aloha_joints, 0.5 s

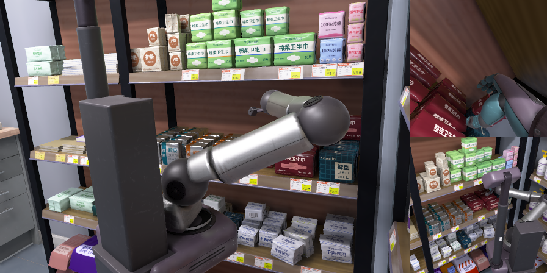R joints 61 64 99 112 -130 47 60, 633 40 1062, 60 -8 -79, 77 33 55, 75, tips 15 2 125, 21 91 126, 4 92 126, -13 92 122, -27 91 108. Torso joints 612. Base. Camera -391 -607 1330, 64 73 -25, 74 -67 -7
[1.064, 1.118, 1.731, 1.962, -2.273, 0.817, 1.049, 0.78, 0.015, 0.002, 0.125, 0.021, 0.091, 0.126, 0.004, 0.092, 0.126, -0.013, 0.092, 0.122, -0.027, 0.091, 0.108, 0.612, 0.000, 0.000, 0.000]

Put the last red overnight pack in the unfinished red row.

[0.921, 1.051, 1.547, 1.702, -2.475, 0.897, 0.973, 0.78, 0.015, 0.002, 0.125, 0.021, 0.092, 0.126, 0.004, 0.092, 0.126, -0.013, 0.092, 0.122, -0.028, 0.094, 0.107, 0.612, 0.000, 0.000, 0.000]
